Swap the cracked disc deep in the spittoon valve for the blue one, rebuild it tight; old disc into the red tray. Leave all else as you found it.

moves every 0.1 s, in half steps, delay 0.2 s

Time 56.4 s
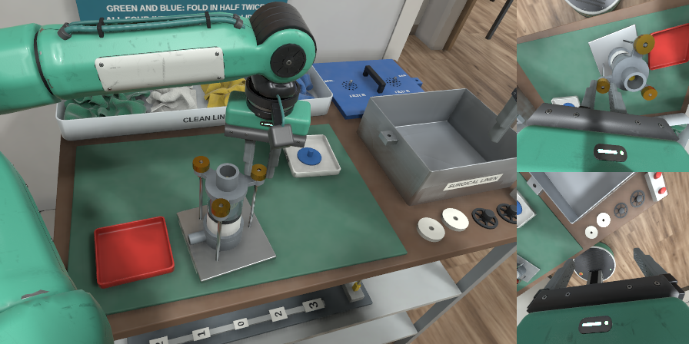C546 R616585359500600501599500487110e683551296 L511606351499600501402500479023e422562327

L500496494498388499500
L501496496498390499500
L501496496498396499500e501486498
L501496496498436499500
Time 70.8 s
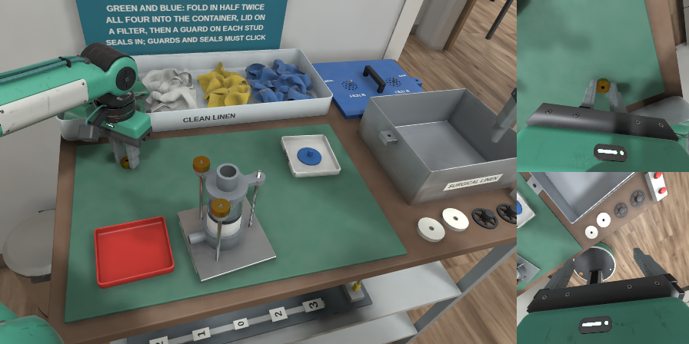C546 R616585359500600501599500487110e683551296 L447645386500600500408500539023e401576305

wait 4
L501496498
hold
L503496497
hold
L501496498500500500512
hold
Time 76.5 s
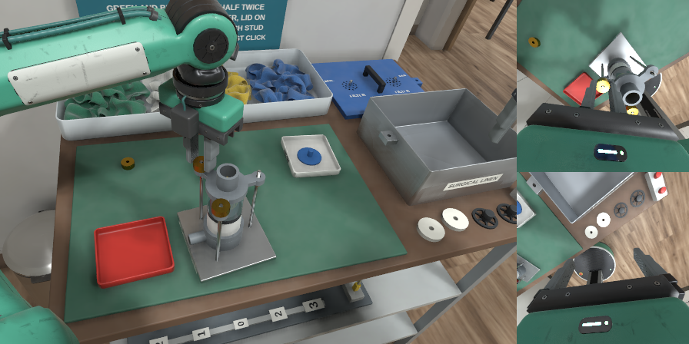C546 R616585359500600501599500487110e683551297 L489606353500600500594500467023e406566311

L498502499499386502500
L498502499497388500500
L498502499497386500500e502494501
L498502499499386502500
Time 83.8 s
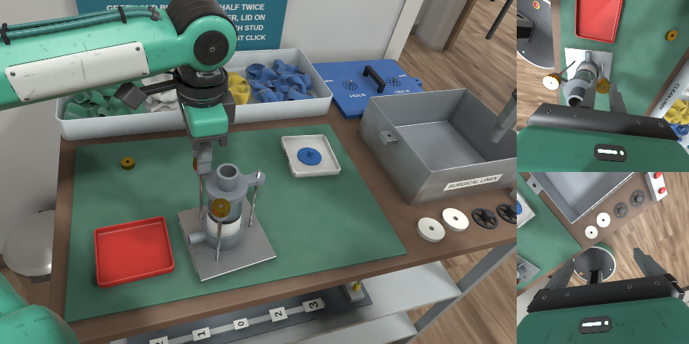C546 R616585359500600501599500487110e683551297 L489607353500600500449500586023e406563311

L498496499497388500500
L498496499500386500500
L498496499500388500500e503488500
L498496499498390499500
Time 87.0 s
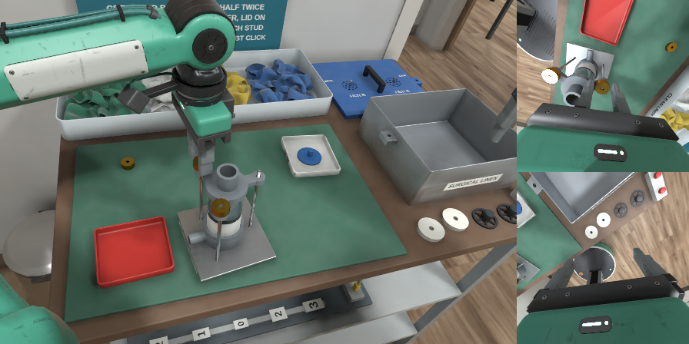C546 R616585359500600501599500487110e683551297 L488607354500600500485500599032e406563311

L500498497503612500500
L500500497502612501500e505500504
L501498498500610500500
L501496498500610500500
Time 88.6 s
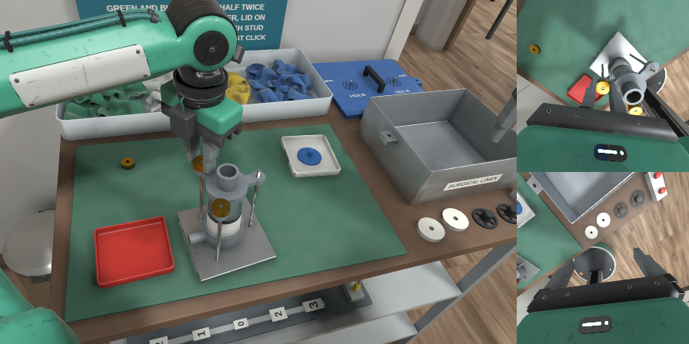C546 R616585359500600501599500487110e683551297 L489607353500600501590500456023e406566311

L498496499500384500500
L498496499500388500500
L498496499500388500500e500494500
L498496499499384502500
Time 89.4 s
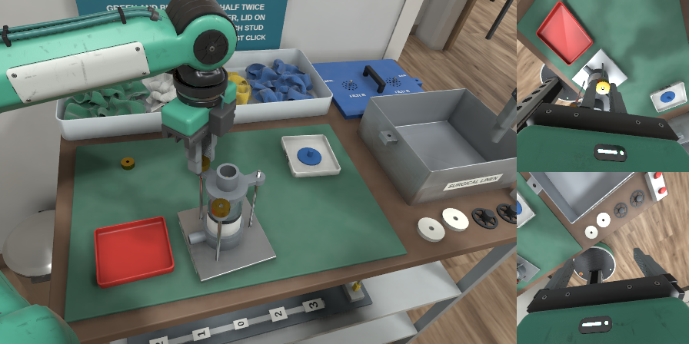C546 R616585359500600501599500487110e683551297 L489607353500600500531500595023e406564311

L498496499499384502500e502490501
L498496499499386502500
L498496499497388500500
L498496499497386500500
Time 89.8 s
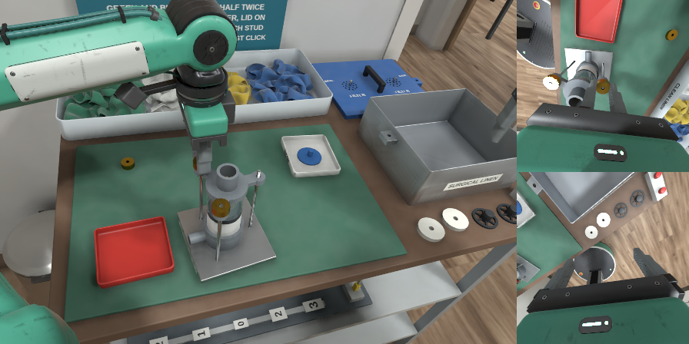C546 R616585359500600501599500487110e683551296 L489607353500600501450499587023e406562311

L498496499497386500500e500492500
L498496499498386499500
L498496499500388500500
L498496499497388500500e502492501
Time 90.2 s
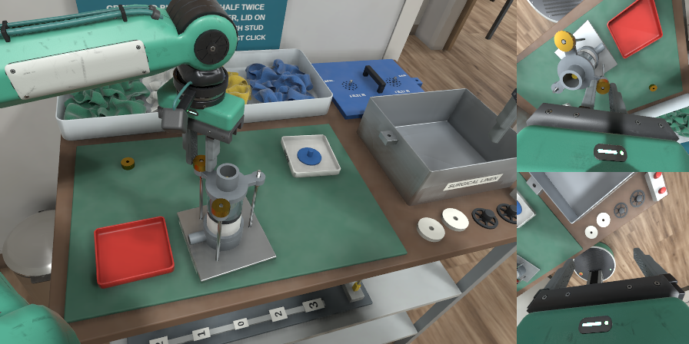C546 R616585359500600501599500487110e683551296 L488607353500600500402500519023e406561310

L498496499497388500500
L498496499500386500500
L498496499500386500500e503488500
L498496499499386502500
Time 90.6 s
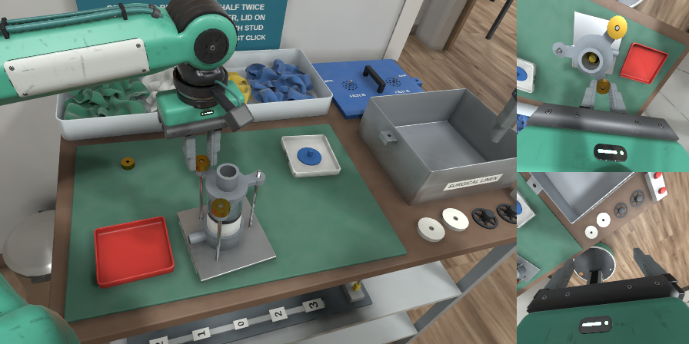C546 R616585359500600501599500487110e683551297 L488607353500600500420500440023e406560310

L498496499499388502500
L498496499499396502500
L498496499500434500500
L498496499500476500500
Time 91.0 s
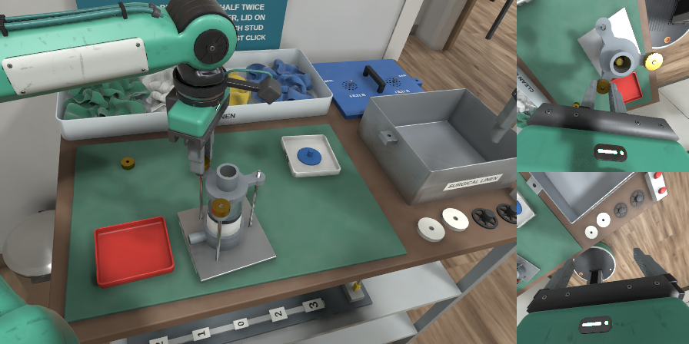C546 R616585359500600501599500487110e683551297 L488607353500600500490500400023e406559310

hold
hold
L498498499500502500510
L498498499500510500509
L500498497500548500500e505496504
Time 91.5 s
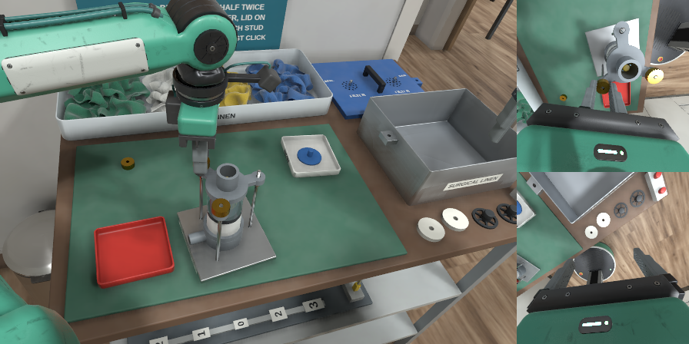C546 R616585359500600501599500487110e683551297 L488607353500600500501500400023e406559310

L500498497500590500500
L501498498503608500500
L501500498503610500500
L500498497500612500500e502504504
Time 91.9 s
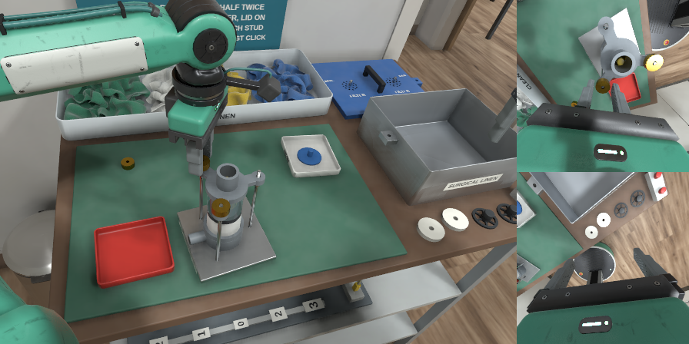C546 R616585359500600501599500487110e683551297 L488607354500600500456500410032e406559310

L500498497500610500500
L501498498503610500500
L500498497503612500500e503502503
L500498497502614501500
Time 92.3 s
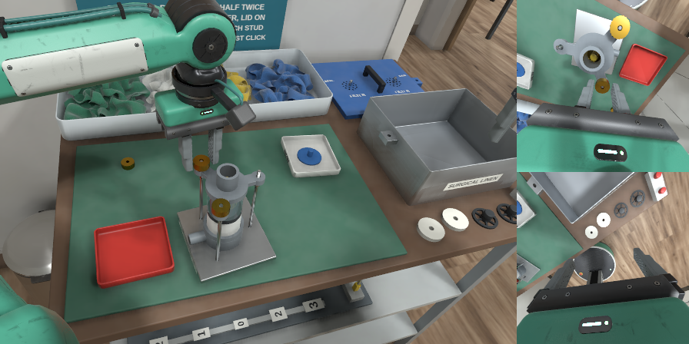C546 R616585359500600501599500487110e683551297 L488607354500600500401500483032e406561310

L500498497502614501500
L501498498500612500500
L501498498500610500500e503502505
L500498497503610500500
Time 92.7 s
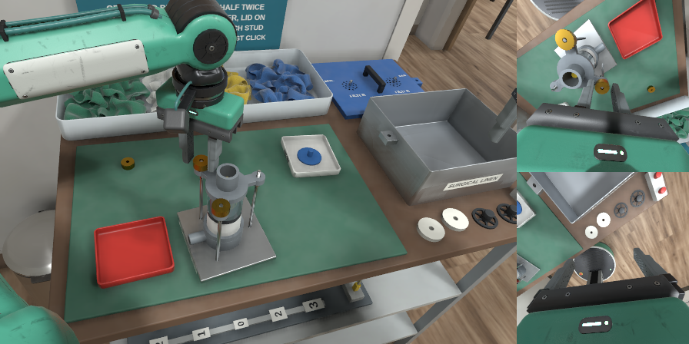C546 R616585359500600501599500487110e683551297 L488607354500600500423500563032e406562311

L501498496503610500500
L500500497502612501500
L500500500502610501500e502504504
L501498498501612498500
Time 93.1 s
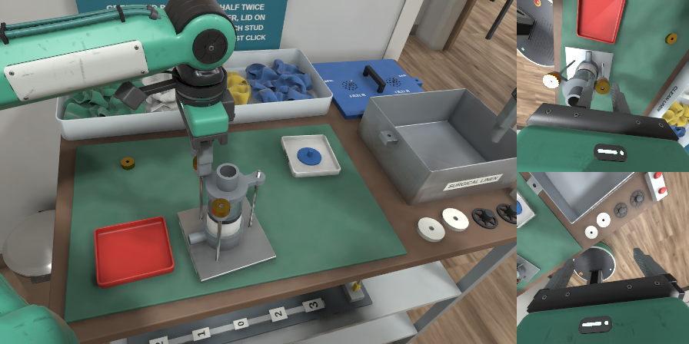C546 R616585359500600501599500487110e683551296 L488607353500600500485500599032e406564311

L500496497501610498500
L500498497502612501500e500504503
L501498498502612501500
L501498498501610498500
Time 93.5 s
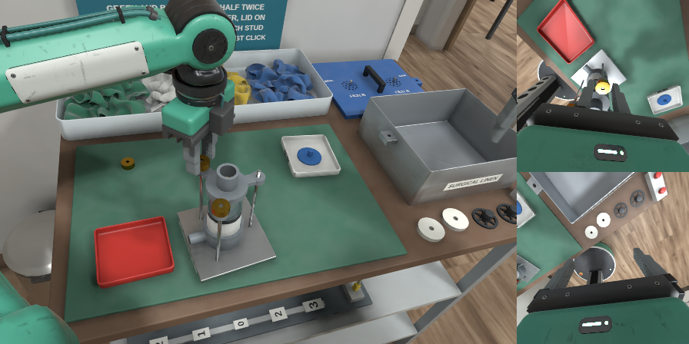C546 R616585359500600501599500487110e683551296 L488607353500600500572500569032e406564311

L501498498501610498500e502502501
L500498497503612500500
L500498497503610500500
L500498497502612501500e502504504
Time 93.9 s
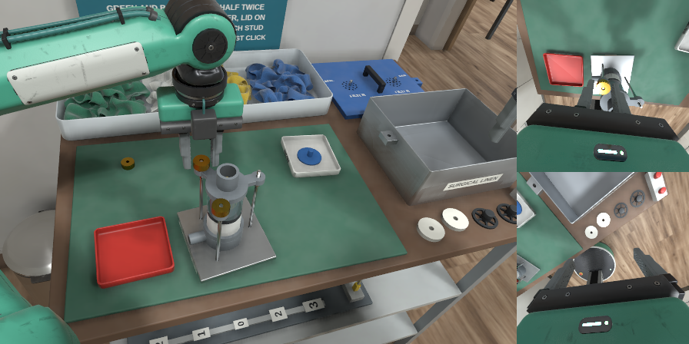C546 R616585359500600501599500487110e683551297 L488607354500600500600500503032e406565311

L500500497500604500481
L501498498500564500500
L501498498500514500500
L498498499500454500500
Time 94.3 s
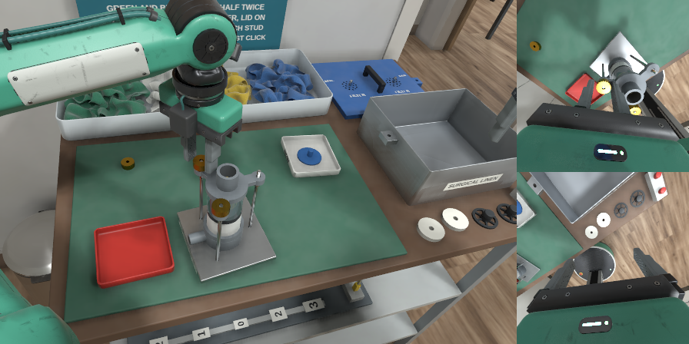C546 R616585359500600501599500487110e683551296 L488607353500600500571500430023e406566312

L498498499500408500500
L498498499500390500500e503488500
L498498499500386500500
L498498499499386502500
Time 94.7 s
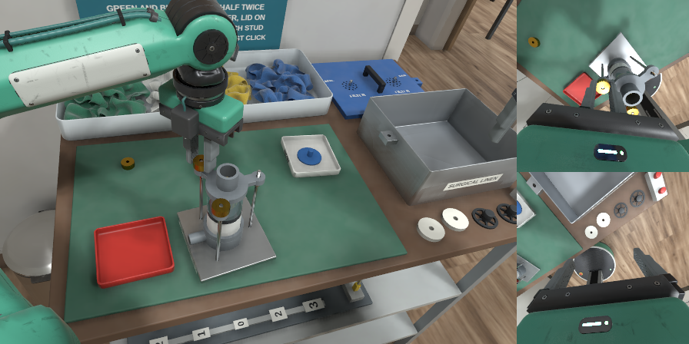C546 R616585359500600501599500487110e683551297 L488607353500600500594500467023e406565311

L498498499497384500500
L498498499498384499500e500494500
L498498499499386502500
L498498499499386502500
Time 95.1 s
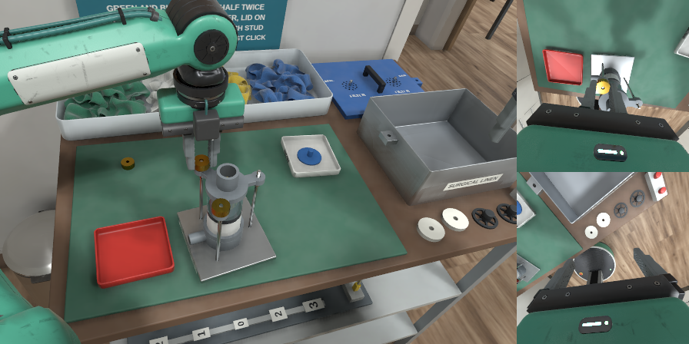C546 R616585359500600501599500487110e683551297 L489607353500600500582500558023e406565311

L498498499499386502500e502492501
L498498499499388502500
L498498499497388500500
L497498497497386500500
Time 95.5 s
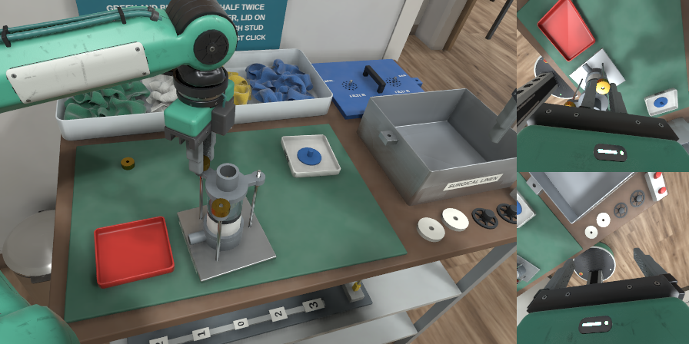C546 R616585359500600501599500487110e683551297 L489607353500600501511499599023e406563311

L497498497497388500500e500492500
L497498497497388500500
L497498497497388500500
L497498497497388500500e502494501
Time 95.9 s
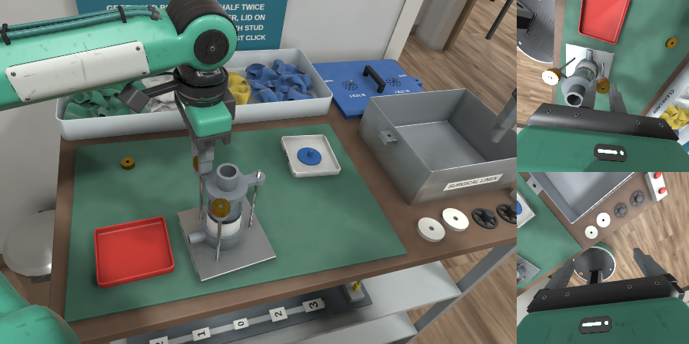C546 R616585359500600501599500487110e683550297 L489607354500600500441500580023e406562311

L498498499497388500500
L500498497497388500500
L500498497498388499500e503490500
L500498497500388500500
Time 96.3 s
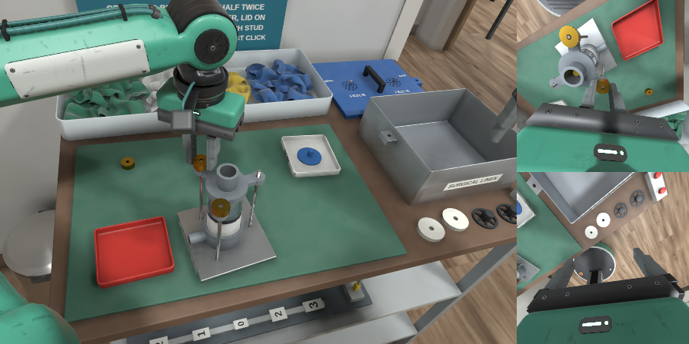C546 R616585359500600501599500487110e683550296 L488606354500600500400500498023e406561311

L500498497497388500500
L500498497498390499500
L500498497500390500500e503488500
L500496497499388502500
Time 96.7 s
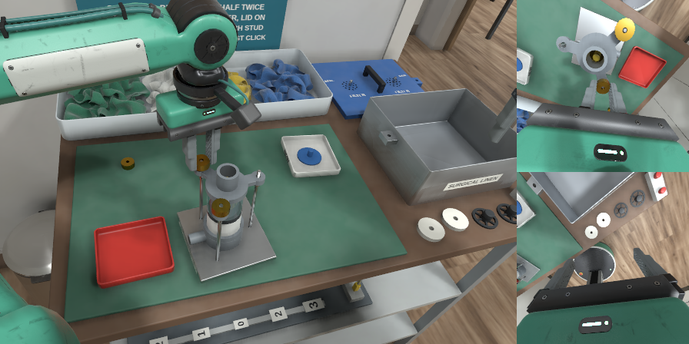C546 R616585359500600501599500487110e683551297 L488606354500600500427500431023e406560310

L500496497497394500500
L500498497500436500500
L500498497500478500500
hold
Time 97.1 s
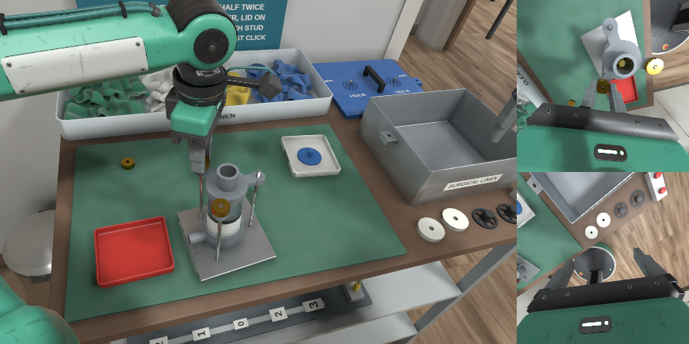C546 R616585359500600501599500487110e683551297 L488606353500600500497500400023e406558310

hold
L500498497500502500510
L500498497500510500509
L501498498500548500500
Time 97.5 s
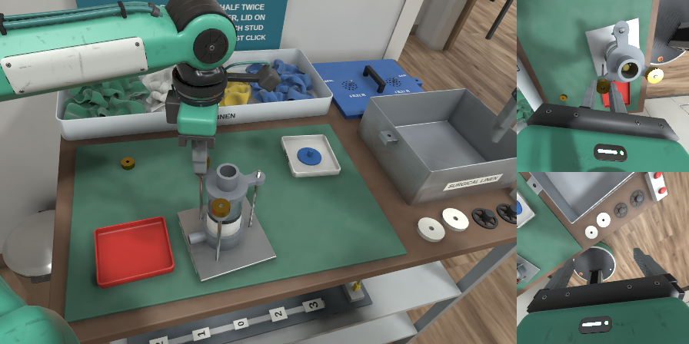C546 R616585359500600501599500487110e683551297 L488606353500600500500500400033e406558310

L501498498500590500500e503502505
L501498498502610501500
L500498497503614500500
L500498497501612498500e499508502
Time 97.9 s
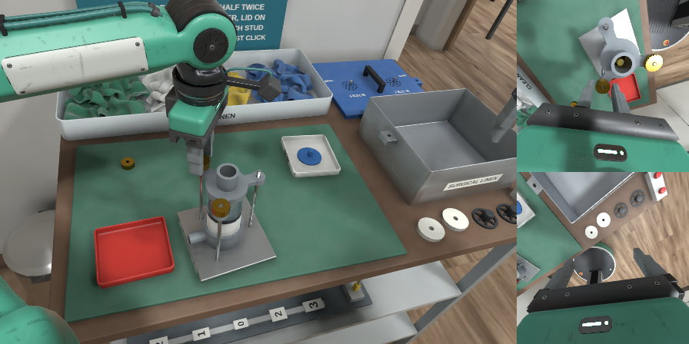C546 R616585359500600501599500487110e683551297 L488606354500600500456500410032e406559310

L500498497500612500500
L501498498502612501500
L501500498503614500500e500506503
L500498497501614498500
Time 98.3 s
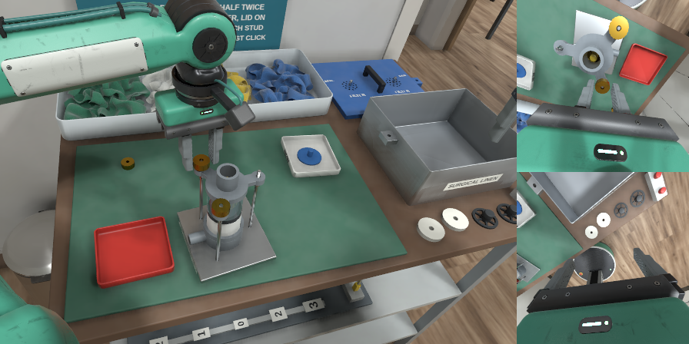C546 R616585359500600501599500487110e683551296 L488606353500600500403500475032e406561311

L500498497500614500500
L500498497502614501500e502504504
L501498498503612500500
L501498498503612500500
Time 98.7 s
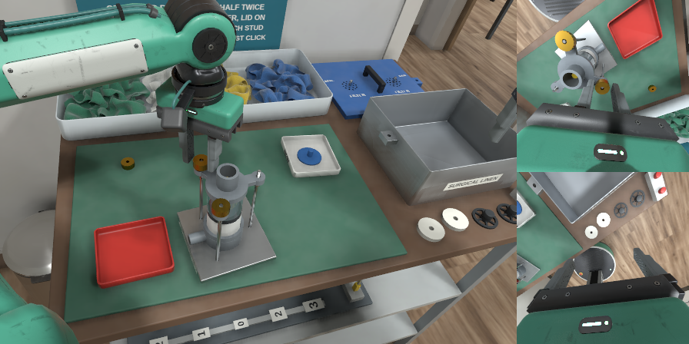C546 R616585359500600501599500487110e683550296 L488606353500600500418500557032e406562311

L500498497502614501500e502506504
L500498497502614501500
L501498498500612500500e502504504
L501498498500612500500
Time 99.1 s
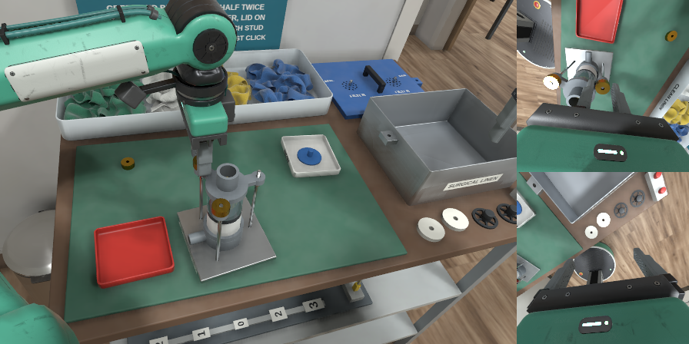C546 R616585359500600501599500487110e683550297 L488606353500600500489500599032e406563311

L500498497503612500500
L500498497503614500500e503502503
L500496497501614498500
L501496498501612498500
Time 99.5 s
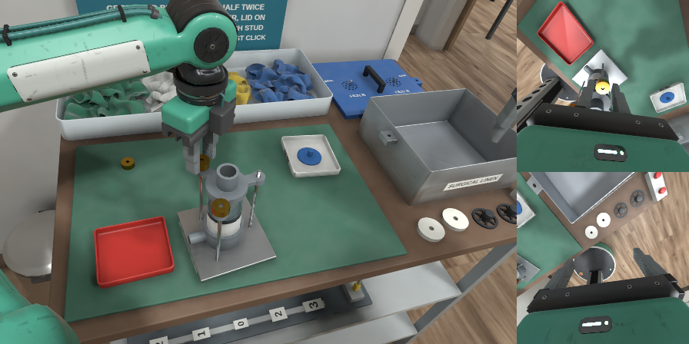C546 R616585359500600501599500487110e683551296 L488606353500600500568500573032e406564311

L500500500502604501481e502504504
L500500497502564501500
L500498497500514500500
L498498496500456500500
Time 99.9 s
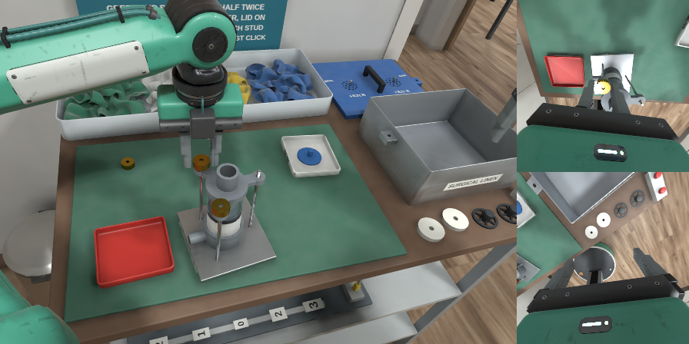C546 R616585359500600501599500487110e683551296 L489606354500600500600500502023e406565311

L498498496500408500500
L498498496497390500500e502496501
L500498497497386500500
L500496497499384502500
